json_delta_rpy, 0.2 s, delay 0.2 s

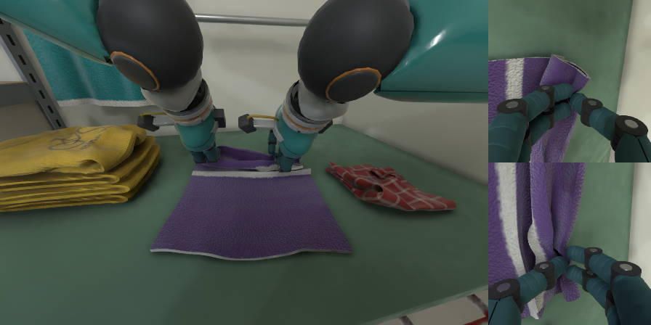R 516 -72 905, 70 3 -71, 71 3 70, 0, tips 0 -11 145, 12 5 147, -12 3 147. L 524 71 910, 69 1 -72, 72 2 69, 0, tips 0 9 146, 12 -5 146, -12 -5 147. Base. Head 0 30. Camera 199 0 1062, 87 0 -50, 0 -100 0

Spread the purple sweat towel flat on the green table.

{"base": {"forward": -16.6, "left": -0.3, "turn_left": 0.0}}
